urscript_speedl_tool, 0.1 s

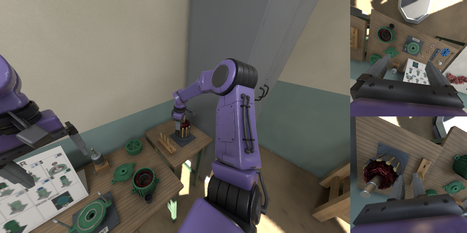R 23 490 571, -2 100 1, -33 0 -94, 24. L -279 253 162, 0 100 0, -63 0 -78, 94. Base. Camera 670, 0 58 81, 100 0 0

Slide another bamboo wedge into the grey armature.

speedl(in_tool([-0.093, 0.032, 0.049, -0.04, -0.06, -1.62]), a=5) # right
rq_move(191) # right
speedl(in_tool([0.000, 0.000, 0.000, 0.00, 0.00, 0.00]), a=5) # left
rq_move(0) # left
set_base([0.000, 0.000, 0.00])
